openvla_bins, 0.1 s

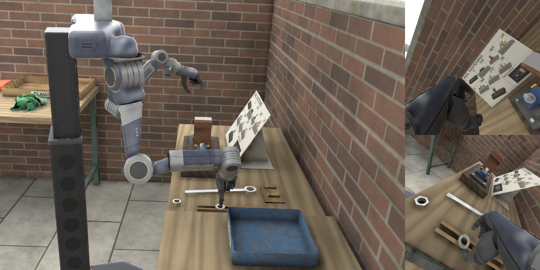R 67 232 1549, -5 93 35, -1 -36 93, 32, tips 15 14 124, 15 79 125, 6 43 74, -10 40 66, -21 39 60. L -39 -224 2046, 25 76 60, -97 24 9, 31, tips 15 -15 124, 15 -78 125, 6 -44 74, -10 -40 66, -21 -39 59. Base. Camera 820, 5 -93 -36

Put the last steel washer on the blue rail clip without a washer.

128 128 128 128 128 128 87 128 128 128 128 128 128 128 128 128 128 128 128 128 128 128 114 127 130 127 118 121 83 128 128 128 128 128 128 128 128 128 128 128 128 128 128 128 128 128 128
